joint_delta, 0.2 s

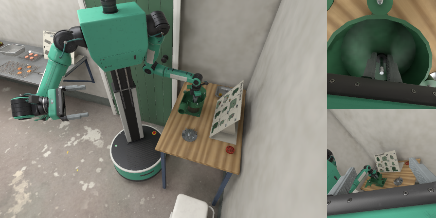R joints 18 37 7 118 -62 79 -20, 480 -227 646, 9 99 -11, 91 -13 -40, 110. L joints -25 -6 49 108 15 -87 34, 162 504 105, 1 0 -100, 99 -14 1, 20. Torso joints 920. Base. Camera 1106 -127 1151, -65 25 -72, 37 93 -2

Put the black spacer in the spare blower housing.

L500501500499499500500515 B500500500
